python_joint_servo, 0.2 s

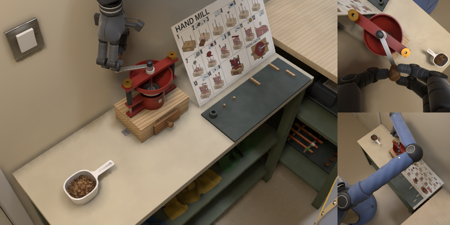R joints 112 26 -118 92 -71 19 48, 841 -129 268, 1 1 -100, -29 96 1, 14, tips 0 -21 158, 15 16 160, -15 15 159. Torso joints 710. Base. Camera 243 515 1095, 34 -53 -78, -84 -55 0
arm.servo_j([1.963, 0.449, -2.055, 1.609, -1.232, 0.326, 0.842])
arm.gripper.move(0.014)
arm.move_thumb(0.000, -0.021, 0.158)
arm.move_index(0.015, 0.016, 0.160)
arm.move_middle(-0.015, 0.015, 0.159)
torso.move(0.710)
base.move(0.000, 0.000, 0.000)

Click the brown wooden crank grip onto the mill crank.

arm.servo_j([1.961, 0.448, -2.053, 1.613, -1.232, 0.324, 0.847])
arm.gripper.move(0.000)
arm.move_thumb(0.000, -0.007, 0.151)
arm.move_index(0.015, 0.003, 0.152)
arm.move_middle(-0.015, 0.004, 0.154)
